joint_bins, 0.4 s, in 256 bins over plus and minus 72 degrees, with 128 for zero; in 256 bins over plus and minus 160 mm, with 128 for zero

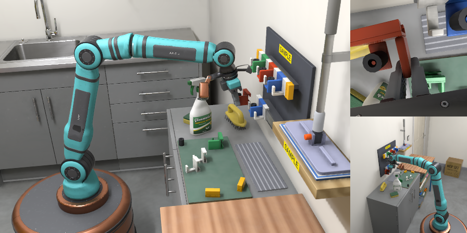R joints 16 11 85 5 71 160, 798 -187 989, 25 1 -97, 6 -100 0, 9. Base. Camera 385 -1684 1730, 9 88 -46, 99 -12 -5

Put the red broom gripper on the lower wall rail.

128 131 123 127 129 131 0 128 128 128
